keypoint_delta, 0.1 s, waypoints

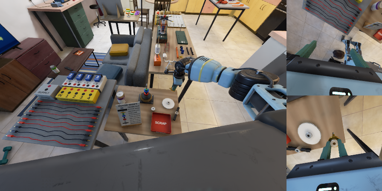R 236 570 473, 0 100 -1, 13 1 99, 23. L -458 141 64, 0 100 0, 99 0 16, 110. Base. Head -9 55. Camera 651, 0 82 57, 100 0 0

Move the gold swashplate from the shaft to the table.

R507542506502500514498500490 L500501500500499500500500500 B500500500 E501500
